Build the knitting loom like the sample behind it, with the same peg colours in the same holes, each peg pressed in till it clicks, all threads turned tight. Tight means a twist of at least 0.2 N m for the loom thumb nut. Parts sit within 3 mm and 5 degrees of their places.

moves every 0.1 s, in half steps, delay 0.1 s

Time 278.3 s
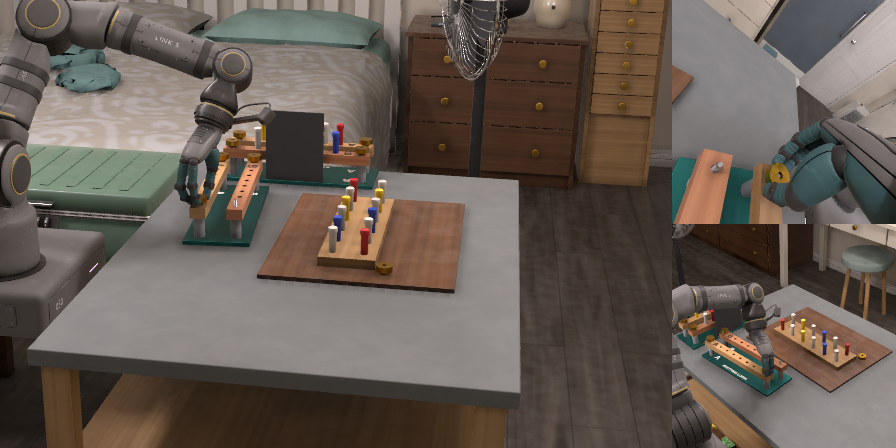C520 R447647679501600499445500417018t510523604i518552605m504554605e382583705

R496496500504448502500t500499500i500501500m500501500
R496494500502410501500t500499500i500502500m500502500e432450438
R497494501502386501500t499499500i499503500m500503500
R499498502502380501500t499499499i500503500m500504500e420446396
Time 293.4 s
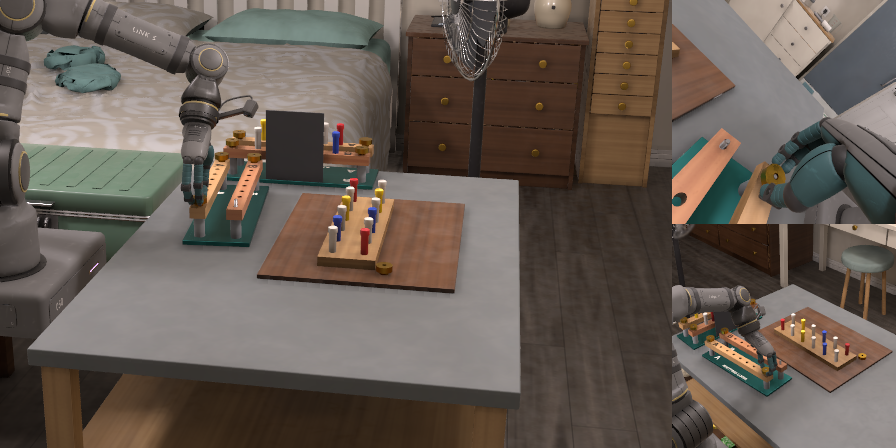C520 R447646679502600500490500400023t512519605i518554605m504556605e372575695

R499506502498384504500
R499500502499372502500t500499500i500504500m500502500
R500496500500362500500t500501500i500503500
R500496500501358498500
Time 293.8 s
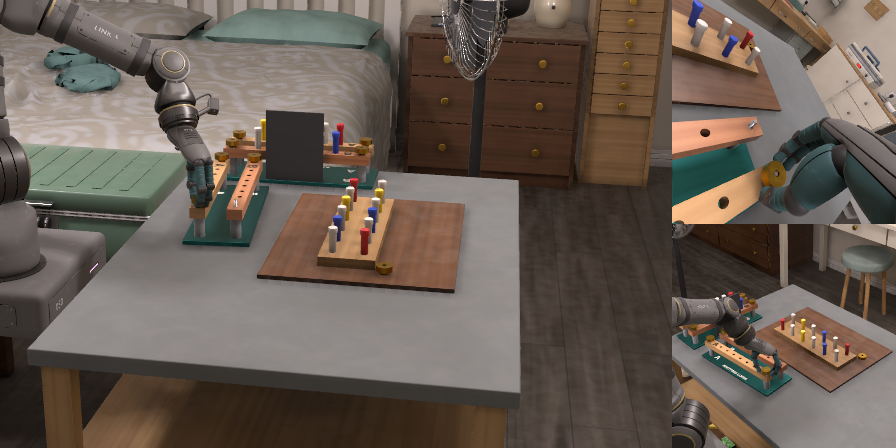C520 R446647680500600499553500416028t512518604i518558605m504559605e357573688

R502496501501360498500t501501500
R501498498501366498500
R502498496499370497500
R502500496499372497500
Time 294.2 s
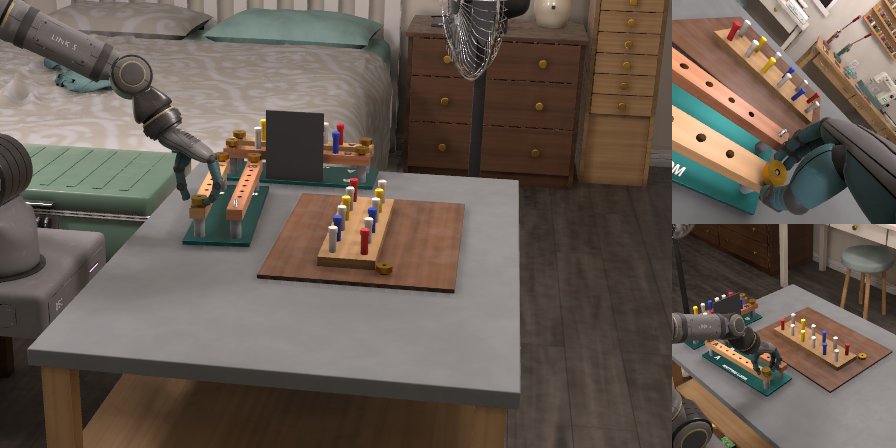C520 R446646680500600500598500479029t512519604i518560605m504560605e347573676

R502502496498370499500
R502502496498364499500
R502502496498358499500
R502502496500356500500
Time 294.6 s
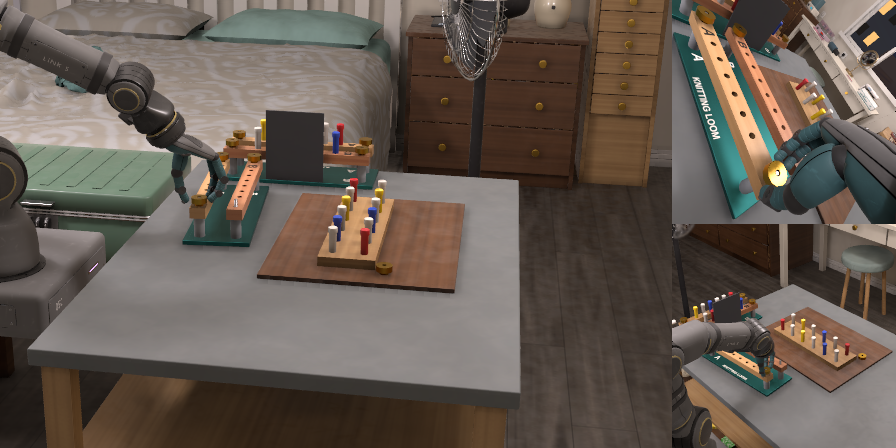C520 R446646680500600500587500549029t513519604i518560605m504560605e352572657

R502502496500356500500
R504496497501358498500e646494643
R505494498502358496500
R504496500504356497500
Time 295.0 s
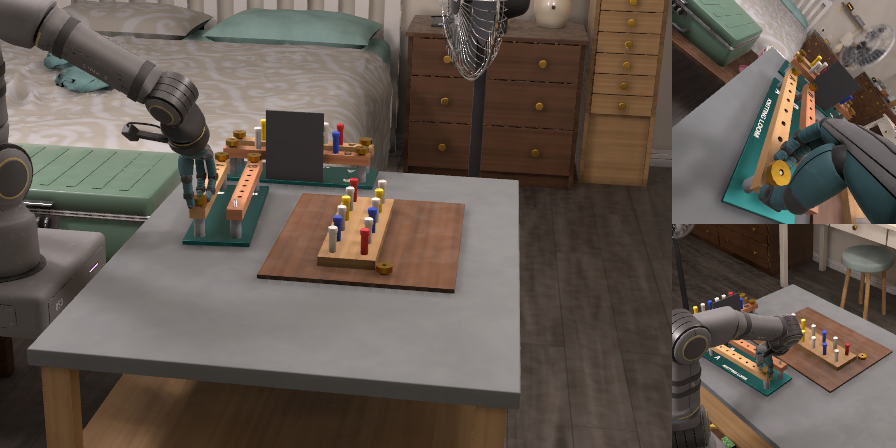C520 R446647679499600499524502597029t513519604i518560605m504560605e372570664

R503502499502360501500
R499504497501372503500
R499502497501398503500
R498500499501436503500
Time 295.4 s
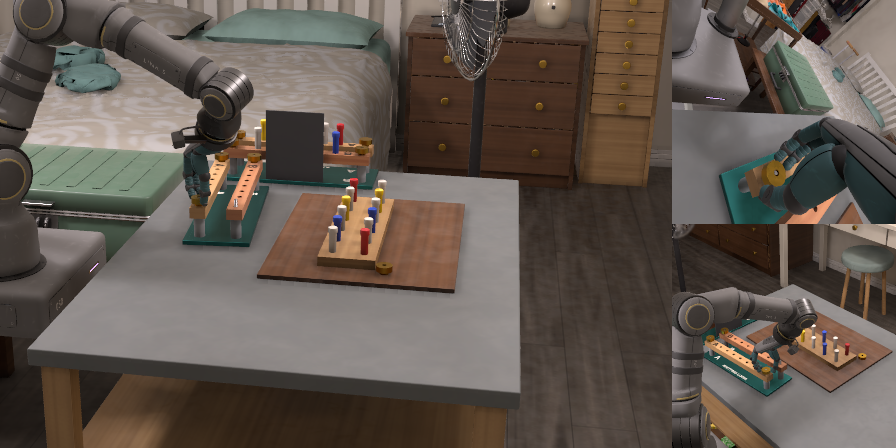C520 R446646679501600499448502585029t513519604i518560605m504560605e391576682

hold
hold
hold
hold
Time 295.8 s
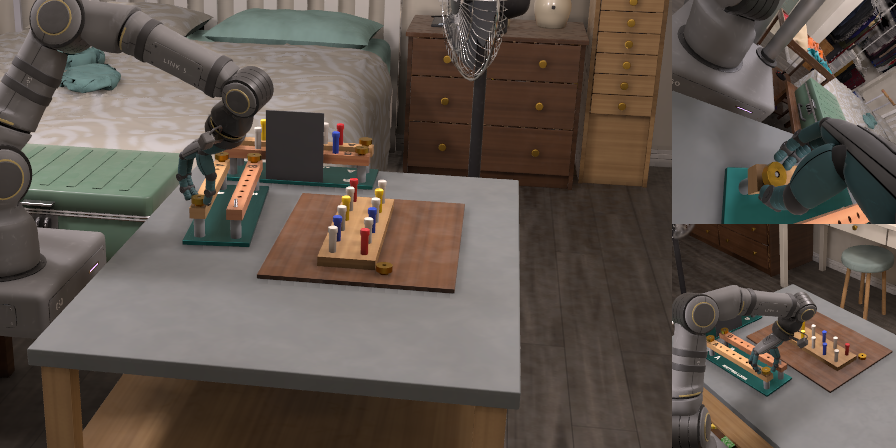C520 R446647680500600500426501568029t513519604i518560605m504560605e395578684

R502500496503514499500t500504500i500495500m500496500
R500500496503532499500m500495500
R500500496503558499500t500504500i500494500
R499500497502578501500t500503500i500499500m500496500
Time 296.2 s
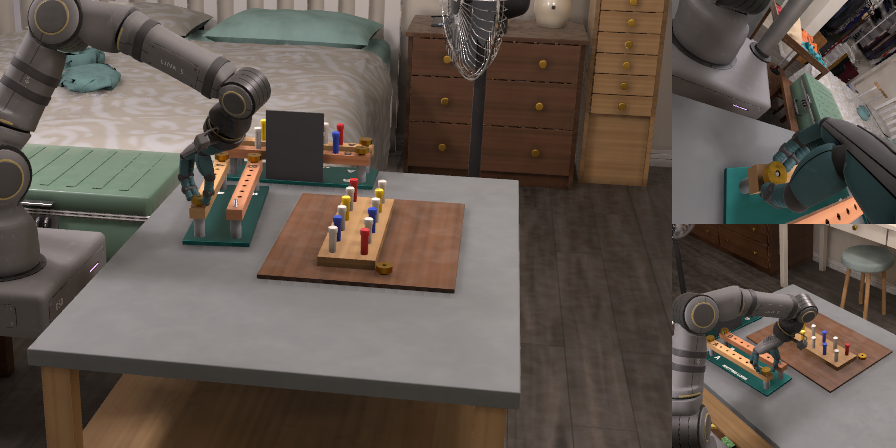C520 R446647679501600500433500574022t513522604i518556606m504556605e395578683

R500498500502592501500t500499500i500498500m500499500
R500498500502598501500t501505499i499495499m500498499
R501498498502598501500t501511497i499491497m500496498
R501500498502598501500t501515496i499489496m500494498
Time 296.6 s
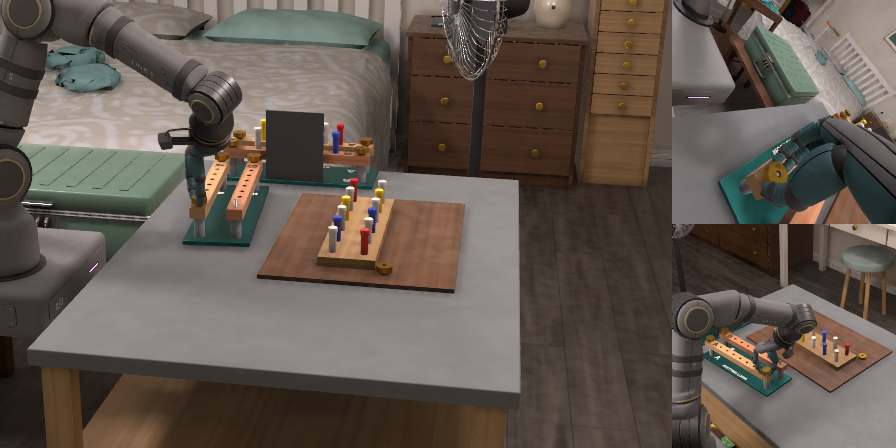C520 R446647680501600500478500598020t513523604i518555606m504556606e387573678

R503500499502598501500m500494498
R503498499500600500500i499488496m500493497e392496389
R503498499500600500500t501513496m500493498
R504498497500600500500
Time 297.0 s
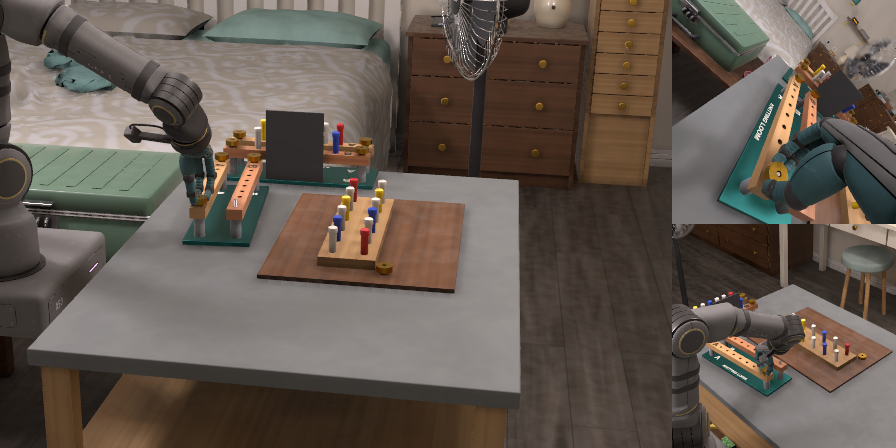C520 R446647680500600500533500594018t513525604i518554605m503555605e371570664

R504498497500598500500
R504498497500598500500
R503498495500600500500
R503498495501600498500
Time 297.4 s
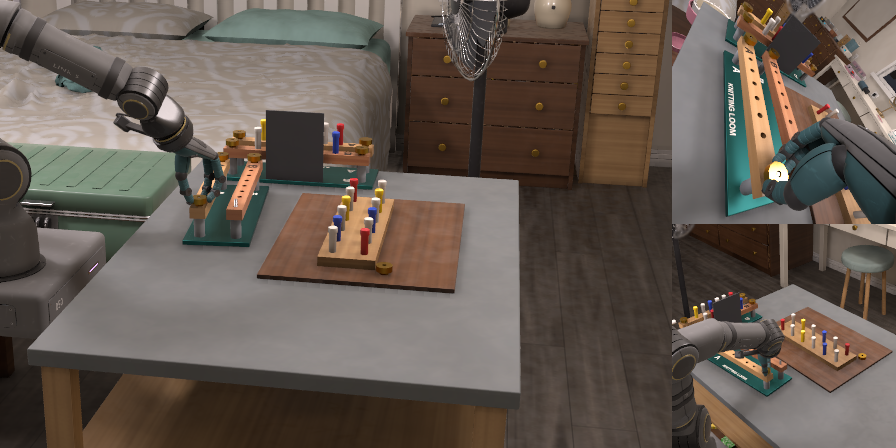C520 R446647680500600501578500562018t513525604i518554605m503555605e356571655

R503498495498600499500
R503498495498598499500
R503498495500600500500
R501500494500596500500
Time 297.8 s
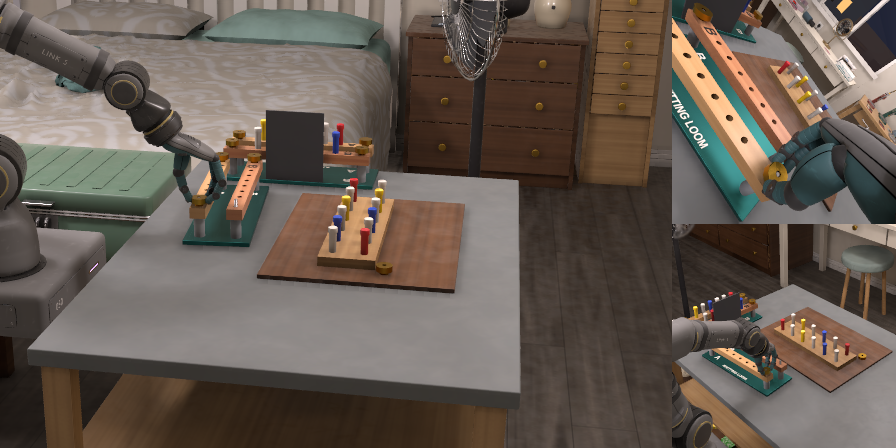C520 R446647680500600501599500511018t512525604i518554605m503556606e348572665

R502500492500580500500
R502500492499560502500
R499500497500482500500
R499498497
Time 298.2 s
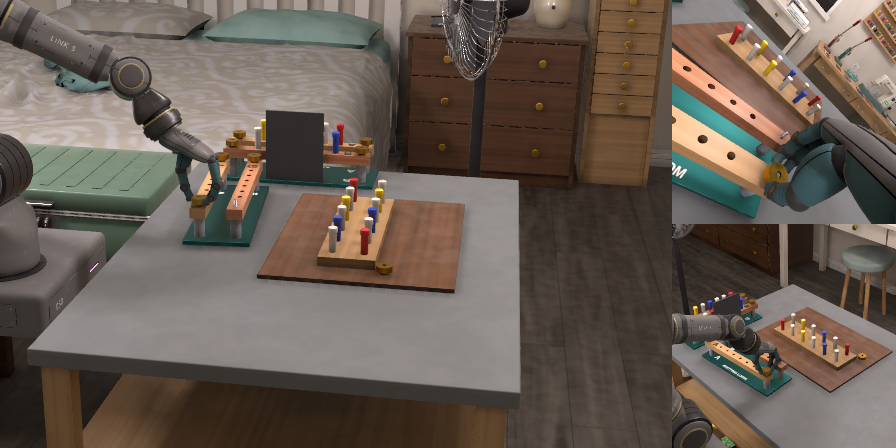C520 R447647680501600501595499469018t510524604i518553605m503555606e347573678

Rt505514496i499490497
hold
hold
R500500496498492504500t501509498i499494499m501496499
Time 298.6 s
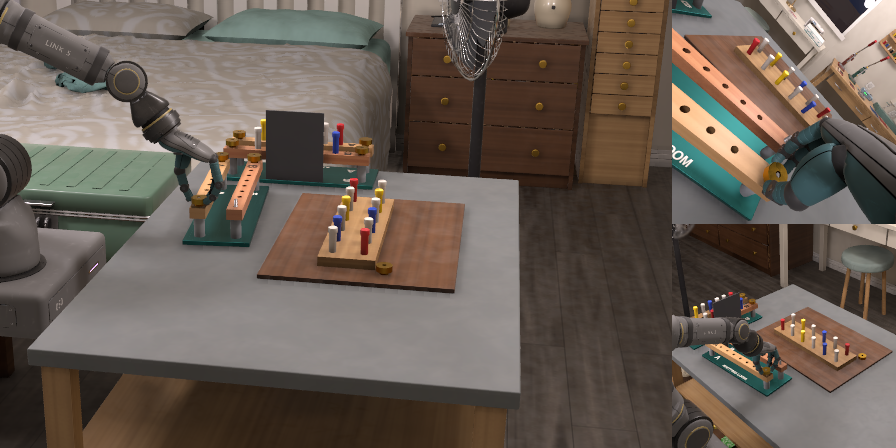C520 R446647680501600502599499487018t512524604i519554605m503555606e346572674

R501500494496484503500t500501500i499499500m500499500
R501500494496470503500t499499500i500501500m500501500
R500500496497456501500t499498500m500502500
R500500496499446502500t499498500i500501500m500503500
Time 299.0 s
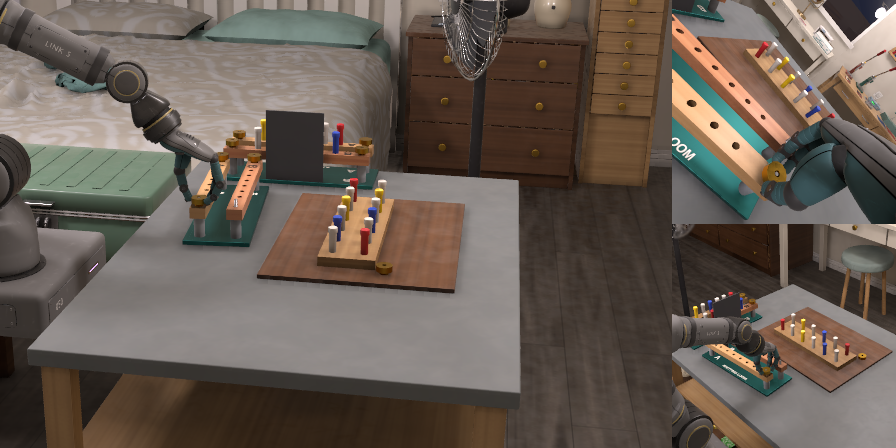C520 R446647680500600500600500497021t513522604i519556606m503556606e347572672

R501500498500442500500t499498500i500502500m500503500
R501500498500448500500t499497500i499502499m500503500
R501500498500458500500t500498500
R501500498500472500500t500499500i500502500
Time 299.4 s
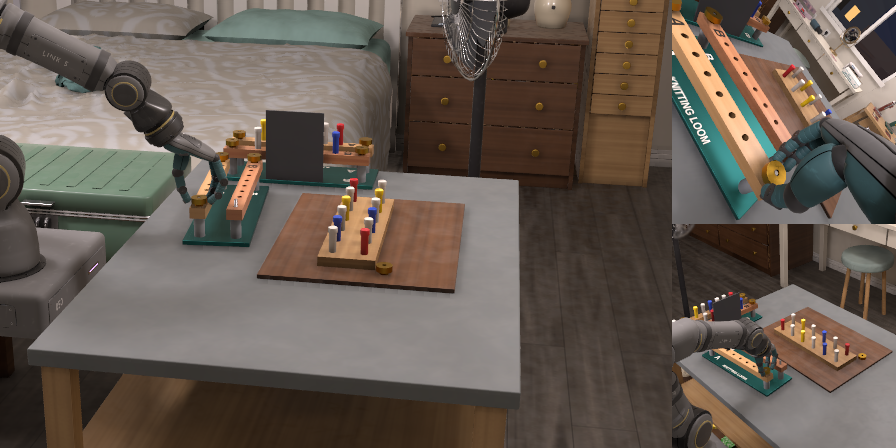C520 R446647680500600500596500527026t512520604i518558605m503559606e349572664

Ri500501500
hold
Rt501500500
hold
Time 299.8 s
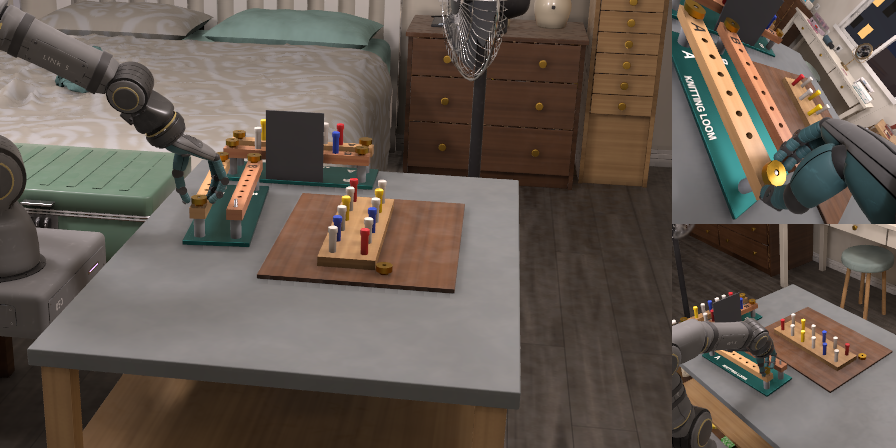C520 R446647680500600500593500536028t513519604i518559605m503560605e350572661

Ri500501500m501500499
hold
hold
R503502499
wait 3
R500500500500506500500t500502500i500498500m500498500
R500502500500514500500t500508500i500492500m500492500
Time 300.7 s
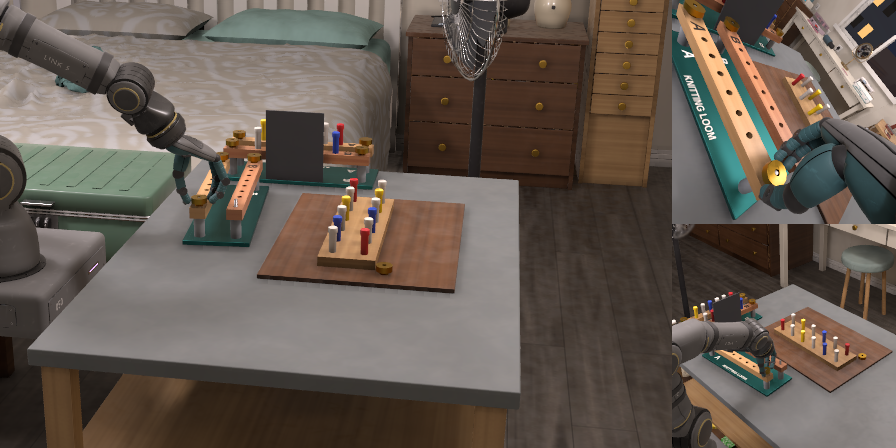C520 R446647680500600500593500536028t513519604i518560605m504560605e350572661

R500502500500526500500t500505500i500494500m500496500
R500500500500536500500t501509498i499495499m500498499
R501500498500542500500t502520493i499489496m500496498
R501500498500546500500t504530486i499482492m500492496
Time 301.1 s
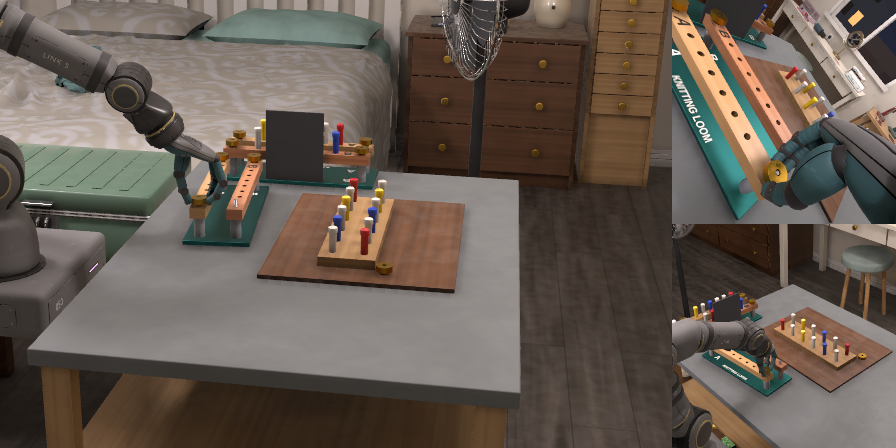C520 R446647680500600500597500525020t512523604i518556606m504555605e349572664

R501500498500546500500t505530486i499481492m500491496
R503500499500546500500t507530487i498479492m500489497
R503498499500546500500t509529487i498480492m500489496
R502498496500546500500t511529487
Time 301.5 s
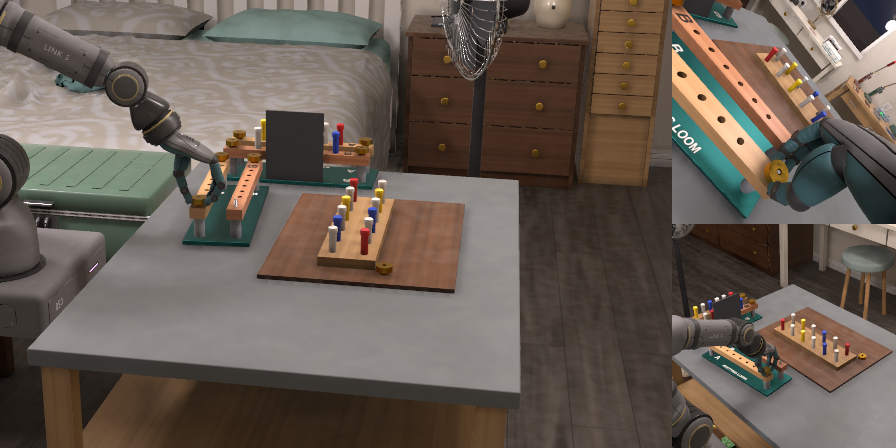C520 R446647680500600500600500499016t507526603i519555605m503555604e347572671

R500500496500538500500t513530486
R501500498500528500500
R501498498500520500500
R503498499500516500500t515529486i495481492m501491497
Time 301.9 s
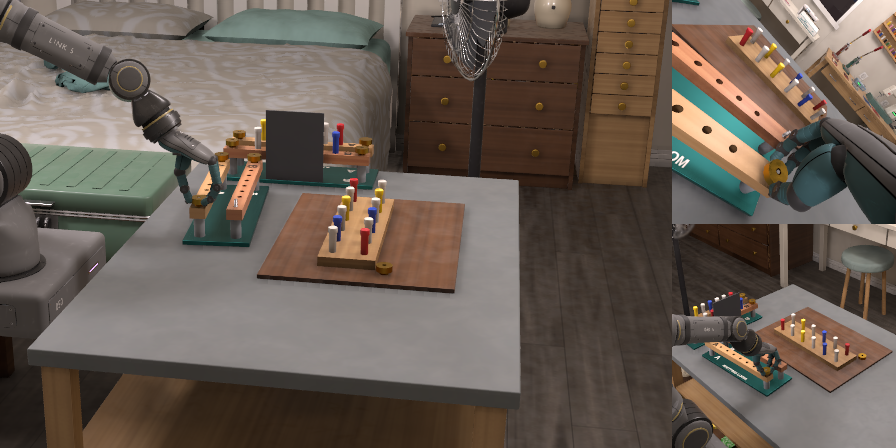C520 R446647680500600500597500478014t506527603i521553605m503553604e347573677

R503498499500516500500
R502498496500516500500
R501500494502516501500
R501500494502516501500
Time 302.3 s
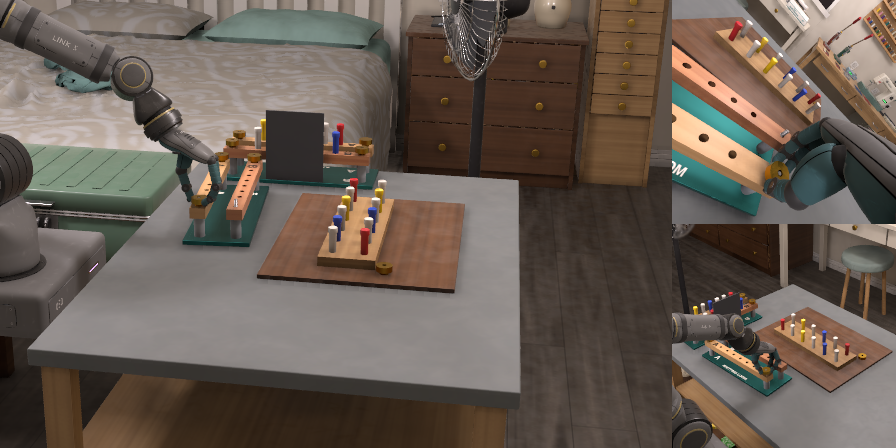C520 R446647681500600500595500469016t513526604i518554605m502555605e347573679

R501500494502518501500
R500500496500518500500
R501500498500496500500
hold
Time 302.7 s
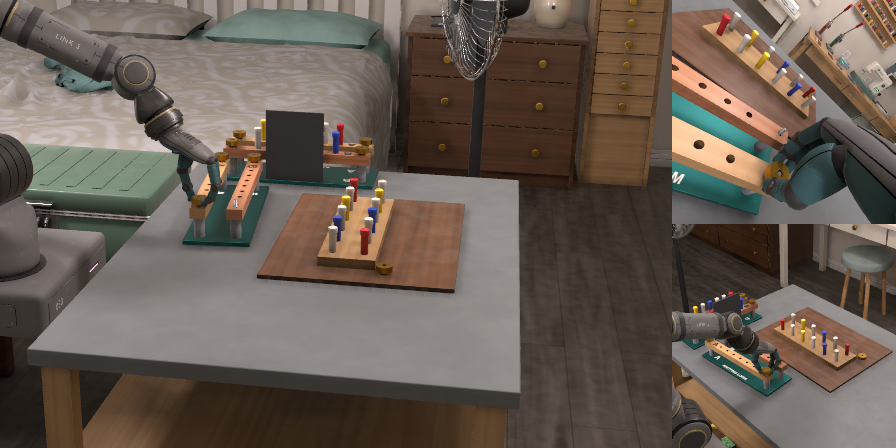C520 R446647681500600500592500461016t513526604i517554605m502554605e348573681

hold
hold
Rt506529486m502490495
Rt504520492i500487495m501493497
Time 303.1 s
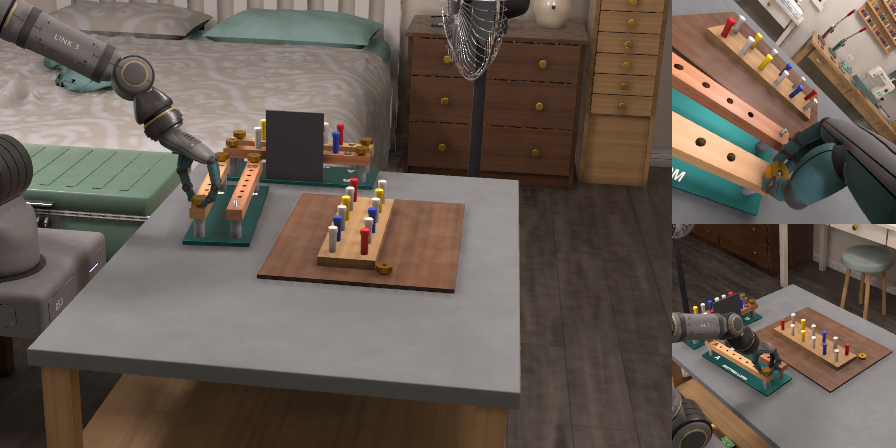C520 R446647681500600500594500465016t514526604i517554605m502554605e347573680

Rt501505499i500497500m500498500
R502498496t500499500i500501500m500501500
Rt500499500i499502500m500502500
Rt500498500i499502500m500502500
R501500498t501498500i499502500m500503500
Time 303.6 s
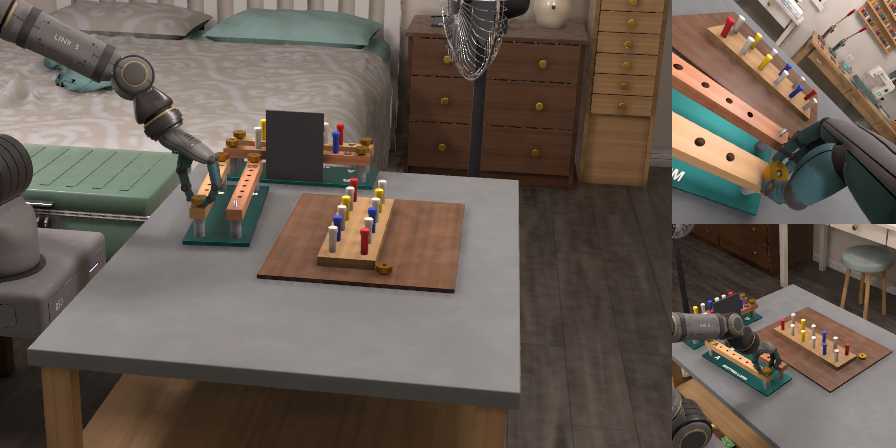C520 R446647680500600500594500465020t514523604i518556605m502556605e348573680

Rt500493500i499506500m500507500
Rt500492500i500508500m501506500
Rt499495500i500505500
Ri501501500m501501500
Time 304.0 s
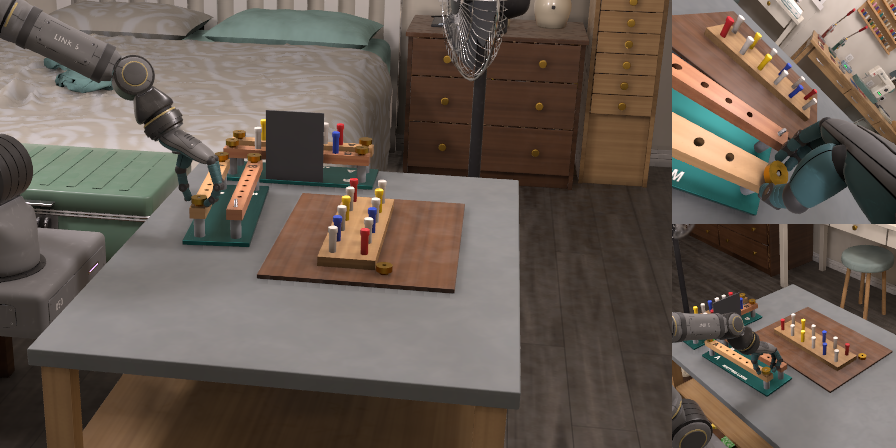C520 R446647680500600500594500465031t514518604i517562605m502561605e348573680

Rm501500500
R501498498
R501494498i500499500
R501482498
R500476500
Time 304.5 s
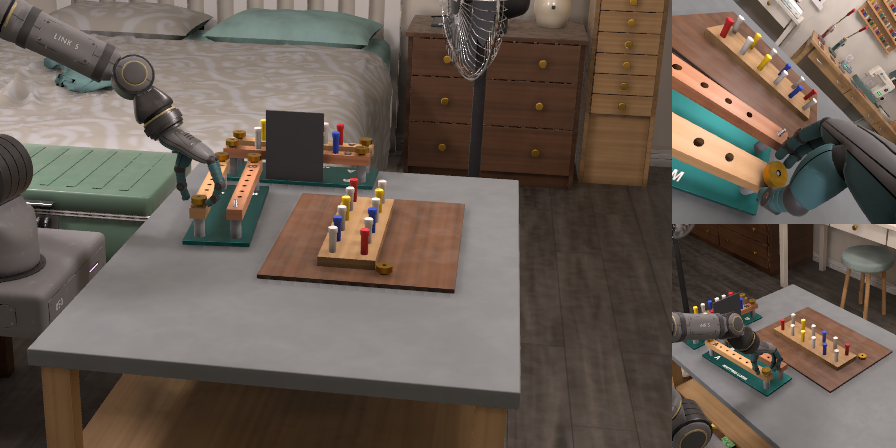C520 R446647680500600500594500465034t513516604i518563605m503563605e347573680

R501480498
hold
R501496498
hold
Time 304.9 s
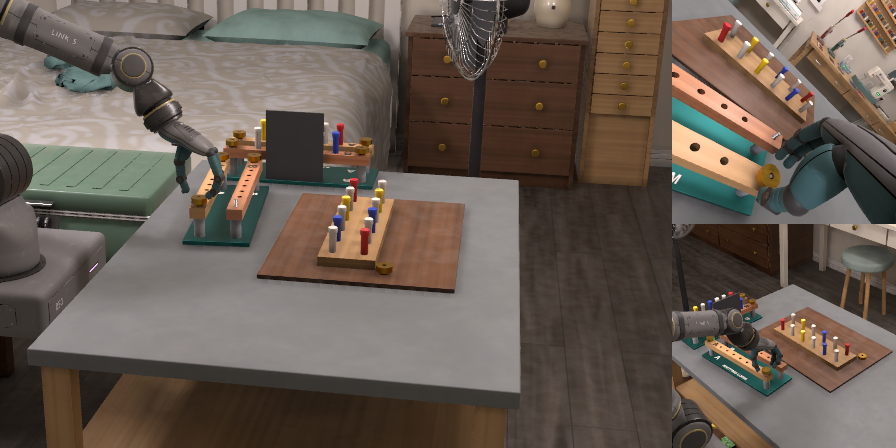C520 R446644680500600500594500465034t513516604i518563605m503563605e346573680

hold
R517490493500498500500
R536482482500494500500
R565480467500486500500
R591486456500478500500
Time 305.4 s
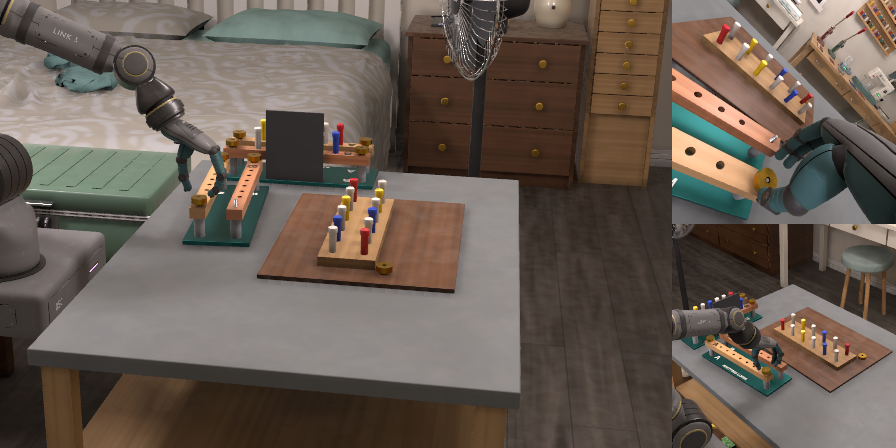C520 R448642680500600500594500466034t513516604i518562605m503563605e348573679

R611494447500472500500
R623500440500470500500
R627502437500470500500
R629502436501470498500
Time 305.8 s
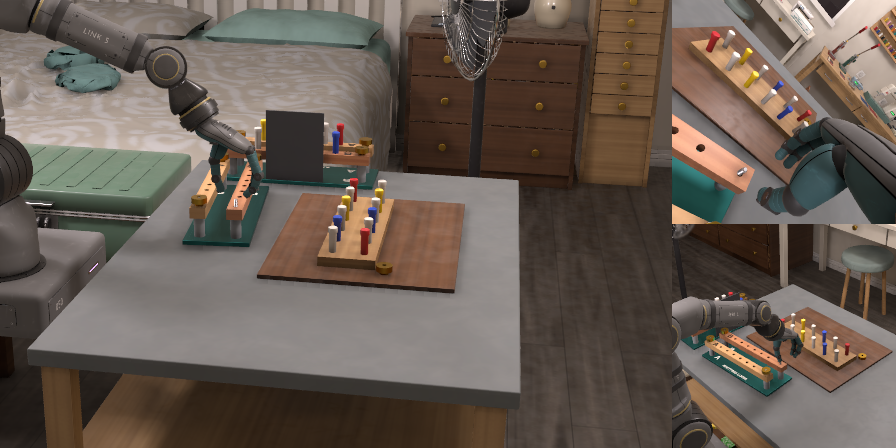C520 R464641672499600501598501479034t513516604i518562605m503563605e364569673

R627502436501468498500
R628500438501468498500
R628500438501468498500
R628500438501468498500
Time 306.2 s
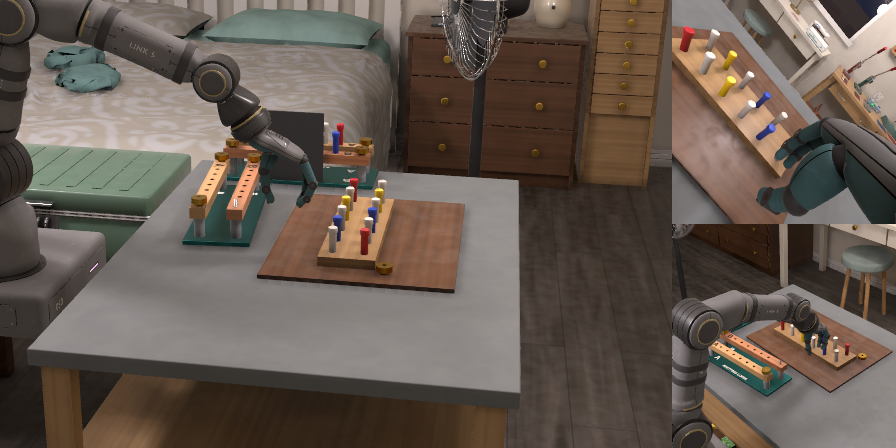C520 R485641662499600501600501497034t513516604i518562605m503563605e384572665

R628500438501468498500
R625502441501468498500
R613514446502470496500
R596532454502474496500
